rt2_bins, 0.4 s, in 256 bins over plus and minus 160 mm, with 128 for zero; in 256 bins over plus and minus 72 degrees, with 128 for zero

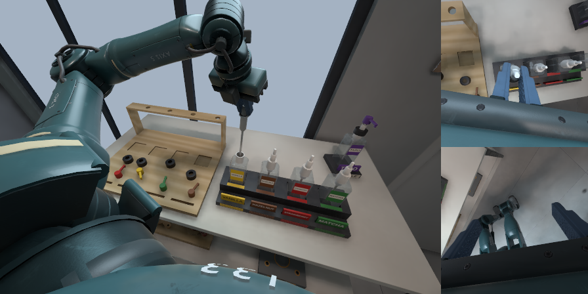R 339 -351 1151, 0 0 -100, -34 -94 0, 110. L 442 258 1128, 50 4 -87, 7 -100 0, 14. Base. Head 39 40. Camera 95 54 1338, 59 48 -65, 64 -77 0

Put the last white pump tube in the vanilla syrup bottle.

0 128 128 128 128 128 128 0 128 128 62 128 128 128 254 128 128 128 128 128
